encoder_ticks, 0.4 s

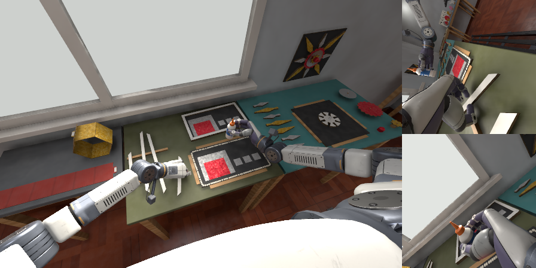R joints 26 64 -70 88 78 32 70, 558 -310 145, 52 83 -19, 85 -53 2, 29, tips 15 22 124, 21 66 125, 5 67 126, -13 68 122, -28 62 109. L joints 37 25 -75 84 65 -34 -66, 474 -32 2, 40 -13 -91, 24 97 -4, 8, tips 17 -30 107, 18 -62 108, 6 -43 74, -10 -40 66, -21 -39 60. Torso joints 800. Base. Camera 121 -23 726, 60 -19 -78, -30 -95 0
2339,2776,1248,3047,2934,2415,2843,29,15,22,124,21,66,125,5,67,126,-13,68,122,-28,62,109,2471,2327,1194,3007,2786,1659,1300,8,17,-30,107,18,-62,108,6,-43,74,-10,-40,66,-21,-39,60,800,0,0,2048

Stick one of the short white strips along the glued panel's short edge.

2340,2776,1248,3047,2933,2414,2844,14,16,50,115,20,50,120,4,57,122,-12,66,121,-28,62,109,2471,2325,1193,3002,2793,1662,1292,2,18,-33,106,18,-55,108,6,-44,73,-10,-40,65,-21,-39,59,800,0,0,2048
